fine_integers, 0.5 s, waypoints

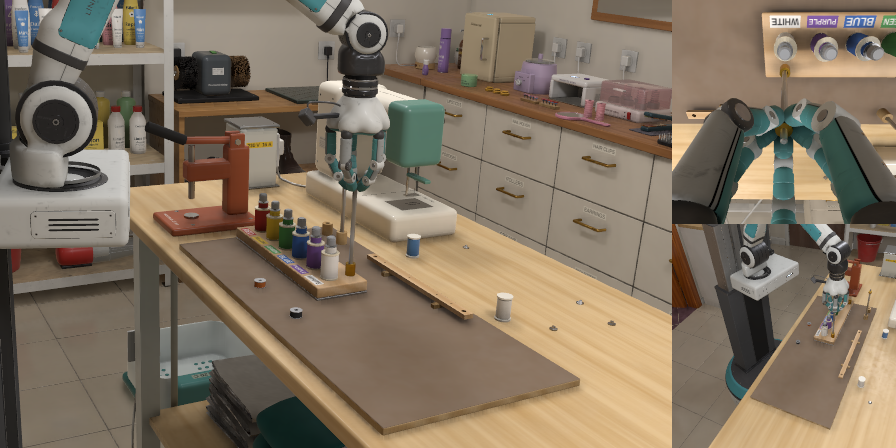R 544 8 1007, 1 -1 -100, 60 80 0, 10, tips 0 -13 146, 12 -4 147, 8 11 146, -8 11 147, -12 -4 147. Camera 179 -1447 1410, 21 93 -31, 98 -21 5
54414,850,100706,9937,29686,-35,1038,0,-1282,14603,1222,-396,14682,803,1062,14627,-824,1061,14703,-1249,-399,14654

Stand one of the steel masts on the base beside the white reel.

54454,872,100401,9810,29737,-55,295,0,-1234,14554,1074,-348,14583,705,964,14528,-676,912,14604,-1100,-351,14554
